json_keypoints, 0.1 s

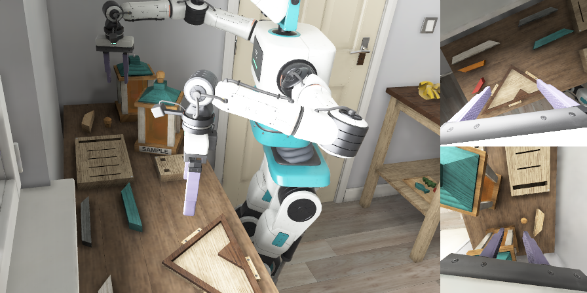R 628 -243 210, -1 -8 -100, 100 -1 -1, 52. L 346 499 235, 6 0 -100, 2 -100 0, 128. Base. Camera 357 1299 816, -8 -87 -49, -100 5 8
{"right": {"points": [630.1, -233.6, 329.7, 592.3, -243.1, 210.6, 664.7, -243.9, 209.7]}, "left": {"points": [339.0, 498.4, 354.5, 347.5, 424.8, 234.6, 344.3, 572.7, 234.8]}, "base": [0.0, 0.0, 0.000]}

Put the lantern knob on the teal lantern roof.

{"right": {"points": [647.8, -231.0, 305.0, 614.3, -252.4, 186.1, 685.9, -241.3, 186.0]}, "left": {"points": [339.1, 498.2, 354.8, 347.5, 424.4, 235.0, 344.3, 572.4, 235.1]}}
